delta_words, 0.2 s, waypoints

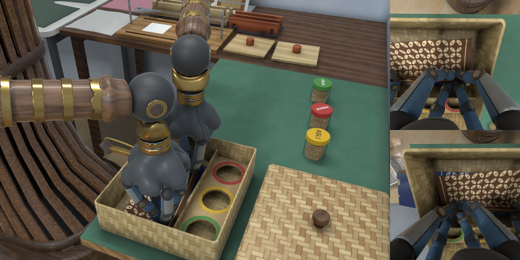R -71 610 530, 0 100 0, 92 0 39, 0, tips 0 -7 182, 13 0 180, 1 12 183, -12 4 182. L -8 610 686, 0 100 0, -40 0 92, 9, tips 0 16 179, 14 1 175, 3 -12 182, -4 0 181. Base. Camera 648, 0 60 80, 100 0 0

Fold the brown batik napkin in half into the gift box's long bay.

R right 0t500514493i484500491m499480489r520496489 L right 0 close 9t500490494i495499497m497519489r515500492 B500500500
